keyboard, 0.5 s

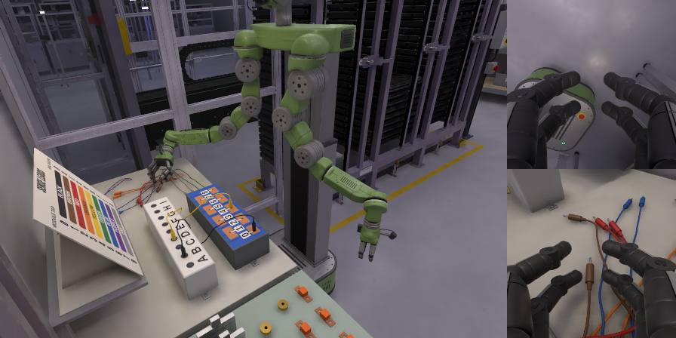R -501 708 1219, -16 43 -89, -98 0 17, 31, tips 18 -28 147, 18 19 147, -18 19 147, -18 -19 147. L 407 917 889, 1 100 -1, -48 0 -88, 24, tips 18 20 146, 18 -20 147, -18 -20 147, -18 20 147. Base. Camera 1586, -3 49 87, 100 6 0

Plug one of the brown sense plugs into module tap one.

R> d2 f3 s1 x14 thumb 0 6 0 index 0 -2 0 middle 0 -1 0 ring 0 1 0 L> x1
